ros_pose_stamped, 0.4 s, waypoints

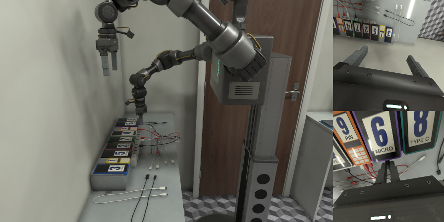R 548 -321 904, -1 -3 -100, 7 -100 3, 11. L 570 181 1340, 0 0 -100, 0 100 0, 110. Base. Camera 299 1087 1502, 5 -94 -34, -100 -6 0
right_pose: {position: {x: 0.5480, y: -0.3207, z: 0.9044}, orientation: {x: 0.999, y: 0.035, z: -0.007, w: 0.014}}
right_gripper: {position: 0.0108}
left_pose: {position: {x: 0.5702, y: 0.1813, z: 1.3400}, orientation: {x: 0.000, y: -1.000, z: -0.001, w: 0.000}}
left_gripper: {position: 0.1100}
base: {forward: 0.0000, left: 0.0000, turn_left: 0.000}

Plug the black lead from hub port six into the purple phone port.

right_pose: {position: {x: 0.5539, y: -0.3204, z: 0.9066}, orientation: {x: 0.999, y: 0.037, z: 0.003, w: 0.011}}
right_gripper: {position: 0.0000}
left_pose: {position: {x: 0.5714, y: 0.1825, z: 1.3392}, orientation: {x: 0.000, y: -1.000, z: 0.000, w: 0.000}}
